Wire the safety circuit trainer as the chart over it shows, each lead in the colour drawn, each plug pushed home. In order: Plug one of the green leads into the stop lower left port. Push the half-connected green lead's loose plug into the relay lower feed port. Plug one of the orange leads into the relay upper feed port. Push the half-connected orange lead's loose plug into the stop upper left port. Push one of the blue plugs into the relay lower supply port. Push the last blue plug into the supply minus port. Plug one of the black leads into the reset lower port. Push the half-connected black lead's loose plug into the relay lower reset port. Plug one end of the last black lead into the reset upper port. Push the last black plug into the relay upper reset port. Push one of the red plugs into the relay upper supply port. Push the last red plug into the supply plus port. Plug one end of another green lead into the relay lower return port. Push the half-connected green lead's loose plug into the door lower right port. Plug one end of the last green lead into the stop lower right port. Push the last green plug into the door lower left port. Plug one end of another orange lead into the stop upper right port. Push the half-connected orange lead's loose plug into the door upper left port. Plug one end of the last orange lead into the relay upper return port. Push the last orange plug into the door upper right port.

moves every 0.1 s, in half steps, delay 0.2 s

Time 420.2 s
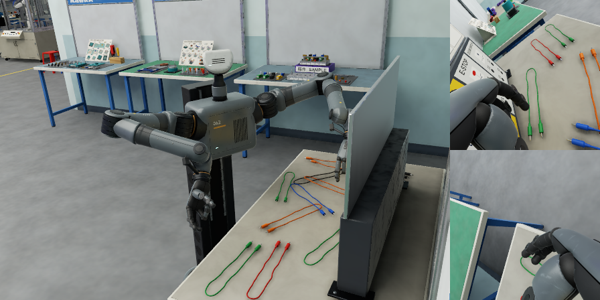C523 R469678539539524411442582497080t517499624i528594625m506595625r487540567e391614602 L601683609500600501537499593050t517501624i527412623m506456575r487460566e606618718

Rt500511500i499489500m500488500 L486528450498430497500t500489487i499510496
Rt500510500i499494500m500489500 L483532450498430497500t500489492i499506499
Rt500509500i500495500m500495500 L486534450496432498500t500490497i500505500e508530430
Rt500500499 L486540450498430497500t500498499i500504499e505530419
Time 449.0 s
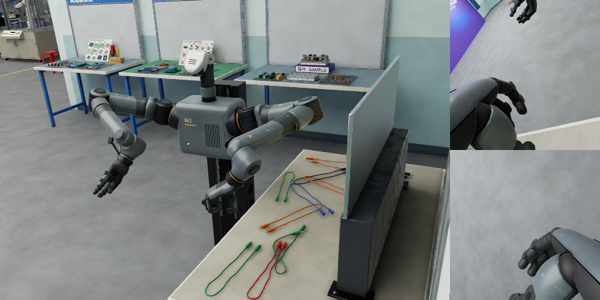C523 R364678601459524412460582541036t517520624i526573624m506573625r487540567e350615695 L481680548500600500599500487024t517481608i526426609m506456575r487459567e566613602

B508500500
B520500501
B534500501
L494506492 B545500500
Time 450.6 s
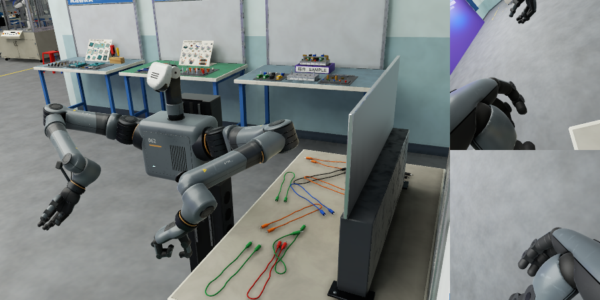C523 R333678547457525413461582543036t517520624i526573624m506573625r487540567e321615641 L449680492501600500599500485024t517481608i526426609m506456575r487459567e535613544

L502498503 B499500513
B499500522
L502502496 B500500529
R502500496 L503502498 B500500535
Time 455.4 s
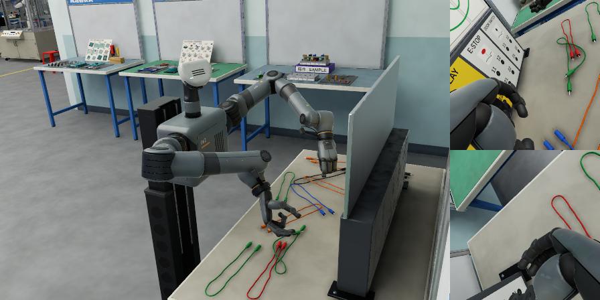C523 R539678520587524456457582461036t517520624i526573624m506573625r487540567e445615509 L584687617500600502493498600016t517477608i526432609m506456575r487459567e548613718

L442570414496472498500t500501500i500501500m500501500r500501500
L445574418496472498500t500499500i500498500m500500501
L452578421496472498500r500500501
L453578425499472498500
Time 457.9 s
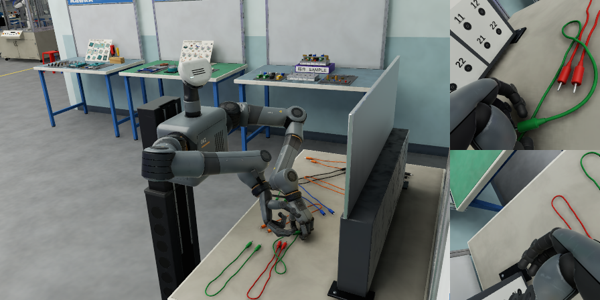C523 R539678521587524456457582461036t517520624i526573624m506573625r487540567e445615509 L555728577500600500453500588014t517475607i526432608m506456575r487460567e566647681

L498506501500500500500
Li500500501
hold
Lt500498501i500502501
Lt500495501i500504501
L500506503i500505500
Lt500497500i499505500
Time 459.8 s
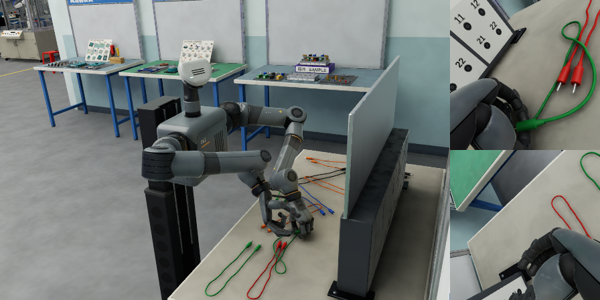C523 R539678521587524456457582461036t517520624i526573624m506573625r487540567e445615509 L554728577500600500453500588000t517465606i525447607m506456573r487460565e566647681

R525510608506484495500 L520422502500516500500t501496500i500503500m500500497r500500497e504430518
R528512618506482495500 L535402503498528501500t501495499i500504499m500500497r500500497e497408525
R529512617508482494500 L546398507498538501500t501494498i500505498m500500497
R524508601506484495500 L546410507494540502500t501493497i500506497m500500497r500499497
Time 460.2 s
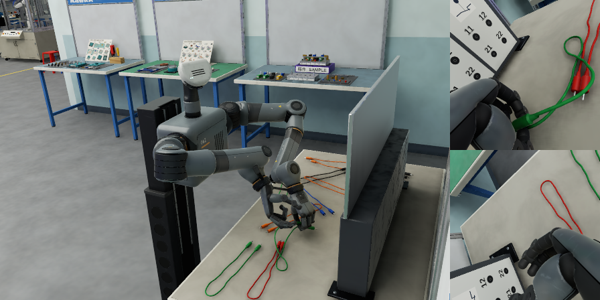C523 R543679537591523465463584461036t517520624i526573624m506573625r487540567e456617510 L556718578500600500458500591000t518463606i524450607m506456569r487460561e566638683

R516508582506488498500 L542434505488538504500t501492497i500507496m500500497
R514506573505490496500e557508524 L542446505485536504500m500500497
R516508572506488495500e555508528 L541458506481532505500t501492496r500499499e487476523
R518508570505488496500 L536474507475528510500t501492496i499508495e499532534
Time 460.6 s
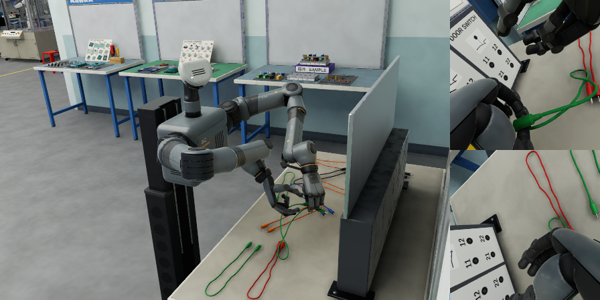C523 R548681557594522475470587461036t517520624i526573624m506573625r487540567e473620515 L565701579499600497481503598000t518462607i524450608m506455566r487459558e564620689

R518508570505488496500 L533490509472526512500r500499499e504570540
R526510571505490496500 L527492509473524511500
R541518567506490498500 L522498508476520511500
R547522549504490499500 L514498504481512508500t501491496
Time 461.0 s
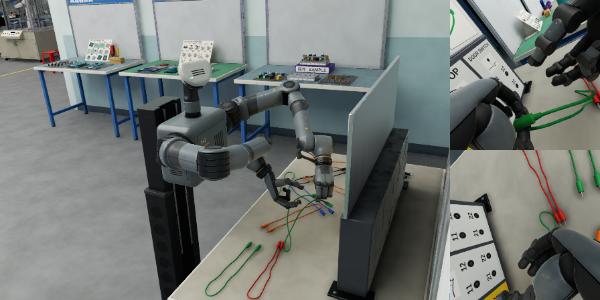C523 R552683573597519483475589462036t517520624i526573624m506573625r487540567e484622521 L573693579491598481503519598000t518462607i524450608m506456563r487458557e563623695

R545522521502494499500 L504500502491506505500
R531516501 L498500497
R515506496
hold
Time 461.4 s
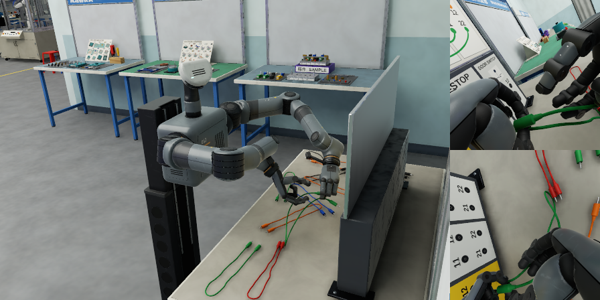C523 R562687585598518490479591463036t517520624i526573624m506573625r487540567e493627528 L577692581482593467513535593000t518462607i524450608m506456563r486458556e563634699

R498500501
hold
hold
hold
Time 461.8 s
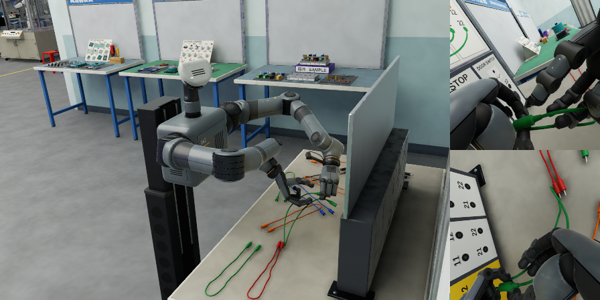C523 R564688585598518491480591463036t517520624i526573624m506573625r487540567e494628528 L576692580482593467513535593000t518462607i524450608m506456563r486458556e563634699

hold
hold
R484486500 L484518505508500494500
R468474498 L466542509517500489500
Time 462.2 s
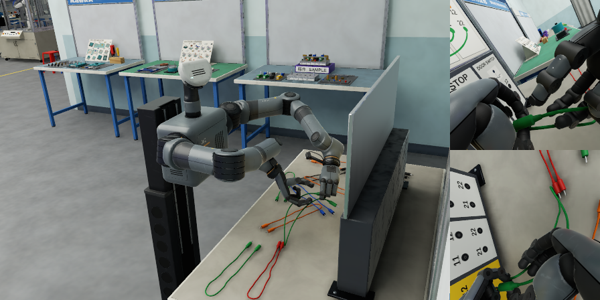C523 R564688585598518491480591463036t517520624i526573624m506573625r487540567e494628528 L576693580482593467513535593000t518462607i524450608m506456563r486458556e563634699

R454468478498504501500 L446566510529500485500
R449470451498510501500 L432580511533500481500e507436451
R451480422497514502500 L433582512532500479500e506446444
R453490399495516504500e420474451 L439578513529500482500
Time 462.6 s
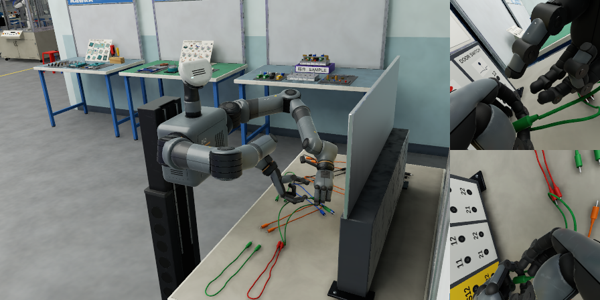C523 R558684583598519490479590463036t517520624i526573624m506573625r487540567e490625525 L570701582488597479515523596000t518462607i524450608m506456563r486458556e563629696

R457494388494518505500e409474453 L453570512520500489500
R457494388494518505500e401480459 L475554510
R456494390494518505500e397484467 L486546511
R454494388494520505500e399486476 L489538509
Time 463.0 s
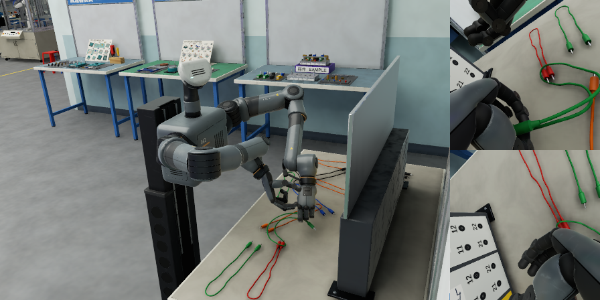C523 R547681563595520478473589463036t517520624i526573624m506573625r487540567e474619515 L558718585500600499517501599000t518462607i524450608m506456563r486458556e565625687

R457494388495520504500e401488484 L491526505
R456496387495518504500e396490491 L496514501
R455494385494518505500e396492498 L499506498
R453494386494518505500e407494508
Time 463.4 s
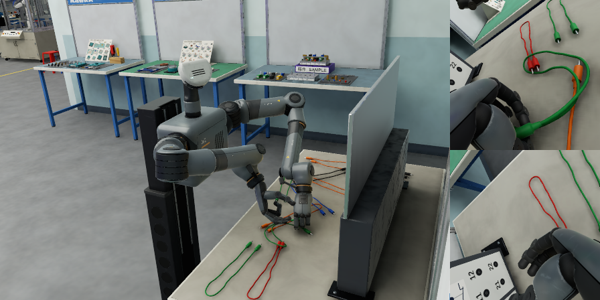C523 R538680539591523465465586464036t517520624i526573624m506573625r487540567e451616510 L555726587500600500516500599000t518462607i524450608m506456563r486458556e566633688

R454494388494520505500
R457494391494518505500
R463496409495516504500
R472496430497512502500
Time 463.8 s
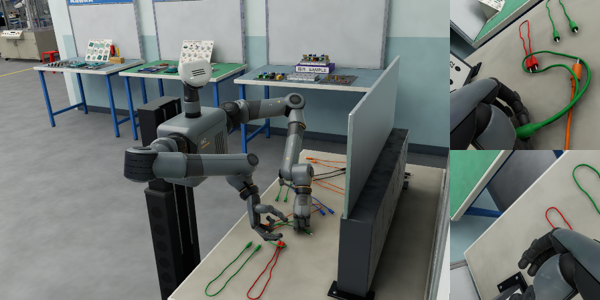C523 R529679517586524454458584465036t517520624i526573624m506573625r487540567e430615511 L555727587500600499516501599000t518462607i524450608m506456563r486458556e566634688

R486498463498506501500
hold
L501500502
hold
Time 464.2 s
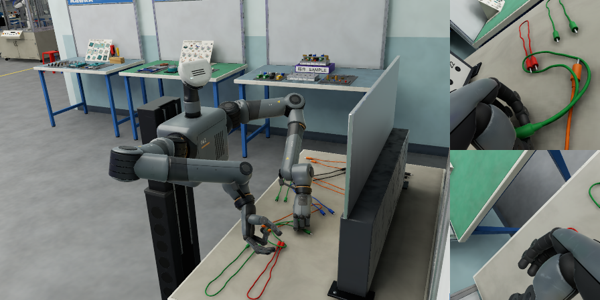C523 R521678499580524445453582468036t517520624i526573624m506573625r487540567e421615513 L555727587500600499516501599000t518462607i524450608m506456563r486458556e566634688

hold
Lt501494496i500505496m500500501r500500501
Lt500503499i501495499m500501506r500501505
Lt500512501i502484501m500500506
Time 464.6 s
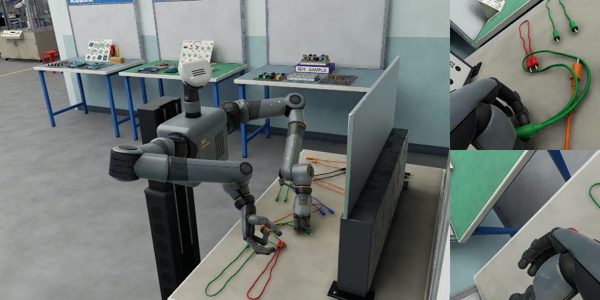C523 R521678499580524445453582468036t517520624i526573624m506573625r487540567e421615513 L555727587500600499516501599000t518462607i524450608m506456563r486458556e566634688

Lt500515502i502482501m500502508r500503507
Lt499513502i501486501m500500506r500501507
Lt500506500m500500505
Li500498500
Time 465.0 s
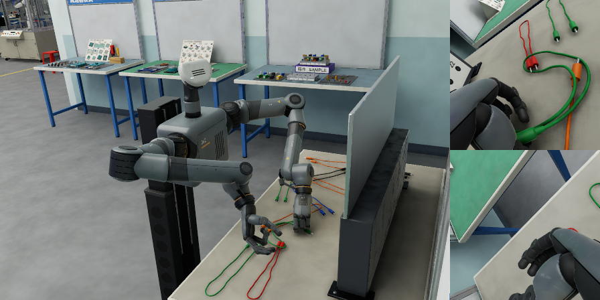C523 R521678499580524445453582468036t517520624i526573624m506573625r487540567e421615513 L555727587500600499516501599008t518471608i525437609m506456570r487459562e566634688

Lt500500499
hold
hold
L500488500
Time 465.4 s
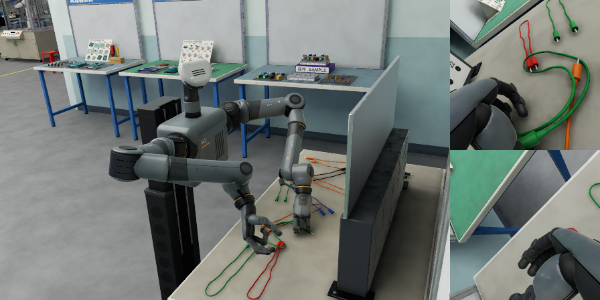C523 R521678499580524445453582468036t517520624i526573624m506573625r487540567e421615513 L555727587500600499516501599017t517477608i526431609m506457575r487459567e566634688

L500476500
L500462500
L500454500
L500458500
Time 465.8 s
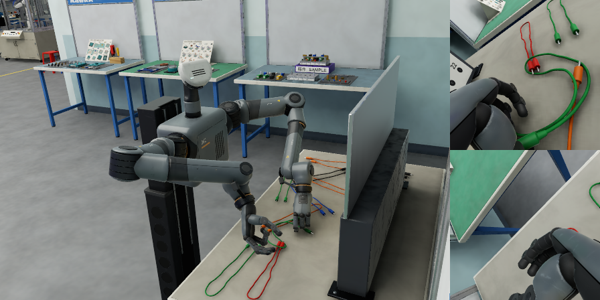C523 R521678499580524445453582468036t517520624i526573624m506573625r487540567e421615513 L555725587500600499517501599016t517477608i526431609m506457575r487459567e566632688

L497470500
L500484500
hold
hold
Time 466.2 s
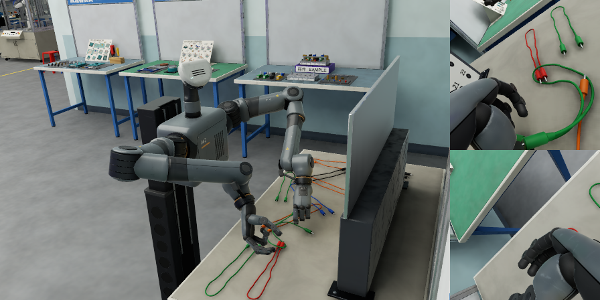C523 R521678499580524445453582468036t517520624i526573624m506573625r487540567e421615513 L555716587500600499516501599016t517477608i526431609m506457575r487459567e565626689

hold
hold
hold
hold
